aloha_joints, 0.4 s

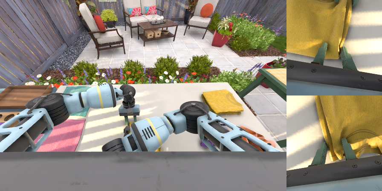R joints 81 -5 -104 109 -129 98 116, 247 76 800, 18 -6 -98, 1 -100 7, 39. L joints 85 20 -91 81 -82 89 -122, 386 69 800, -53 -7 -84, 1 100 -9, 36. Torso joints 454. Base. Head 0 52. Camera 159 0 1363, 62 0 -78, 0 -100 0
[1.492, 0.346, -1.583, 1.406, -1.428, 1.560, -2.133, 0.33, 1.411, -0.084, -1.821, 1.898, -2.255, 1.705, 2.022, 0.35, 0.454, 0.000, 0.000, 0.000, -0.001, 0.899]

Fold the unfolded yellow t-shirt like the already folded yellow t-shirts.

[1.490, 0.330, -1.590, 1.393, -1.438, 1.559, -2.125, 0.23, 1.410, -0.058, -1.831, 1.920, -2.273, 1.690, 2.024, 0.26, 0.454, 0.000, 0.000, 0.000, 0.001, 0.898]
